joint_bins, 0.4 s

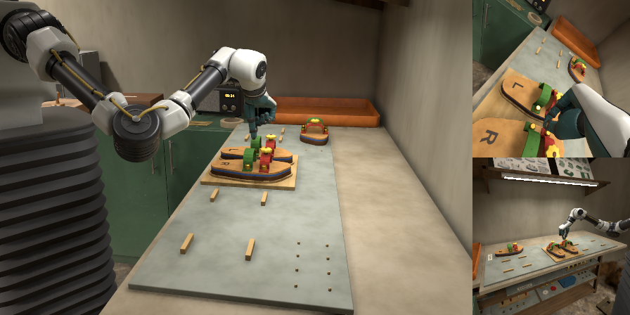R joints 21 51 105 67 -83 -17, 490 -396 131, -1 0 -100, 85 52 -1, 0, tips 15 40 125, 17 53 126, 6 43 74, -10 40 66, -21 39 60. Torso joints 349. Base. Camera -226 -1183 429, 60 73 -33, 77 -64 -1

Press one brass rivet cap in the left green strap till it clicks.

139 89 133 60 110 177 1 128 129 127 128 128 128 128 128 123 128 128 125 128 128 125 128 128 128 128
